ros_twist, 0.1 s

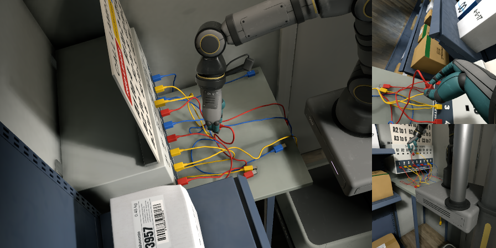R 451 7 1107, -6 -10 -99, 46 88 -11, 4, tips 13 28 104, 13 52 105, 6 37 54. Base. Camera 509 484 1883, 2 -55 -84, -96 23 -17

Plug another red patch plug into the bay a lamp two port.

twist: {linear: {x: 0.077, y: 0.029, z: 0.014}, angular: {x: -0.02, y: -0.72, z: 0.80}}
gripper: {position: 0.000}
thumb: {thumb_x: 0.000, thumb_y: 0.000, thumb_z: 0.000}
index: {index_x: 0.000, index_y: 0.000, index_z: 0.000}
middle: {middle_x: 0.000, middle_y: 0.000, middle_z: 0.000}
cmd_vel: {linear: {x: 0.000, y: 0.000}, angular: {z: 0.00}}
